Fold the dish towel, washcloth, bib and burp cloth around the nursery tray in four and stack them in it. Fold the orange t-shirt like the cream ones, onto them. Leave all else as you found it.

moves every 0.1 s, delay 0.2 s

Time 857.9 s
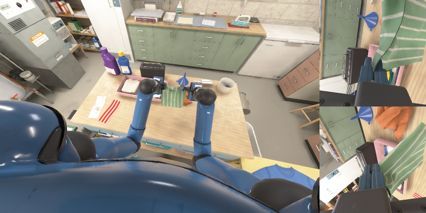C558 R544633362490563577485575436004e552651259 L507633370537565567485575436006e459651279

B499546499
B499550499
B499553499
B499554500
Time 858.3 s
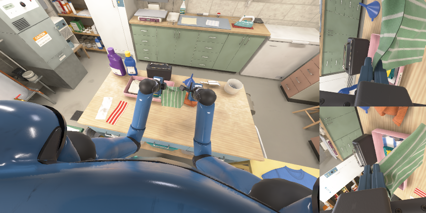C558 R545633361490563577485575436004e557651258 L507633370537564567486575435006e465650278

B499555500
B500553500
B500550499
B499546499
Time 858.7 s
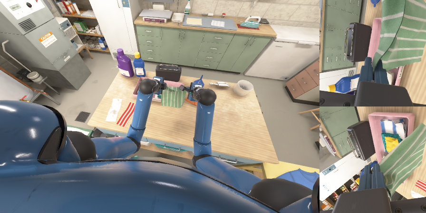C558 R545633362490563577486575436004e557651258 L508633370537564567486575435006e465651278

B499540500
B500533500
B500525500
B499516500
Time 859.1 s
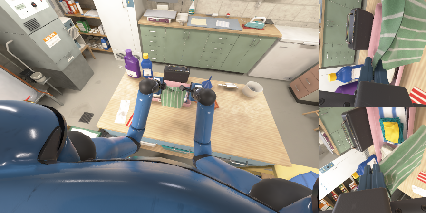C558 R545633362490563577486575436004e556651258 L508633370538564567486575435006e464650278

B500507500
hold
hold
hold
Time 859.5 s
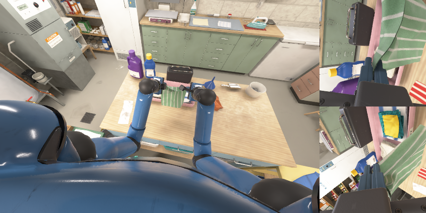C558 R545633362490563577486575436004e555650259 L508633370538564567486575435006e463650279

hold
hold
hold
hold
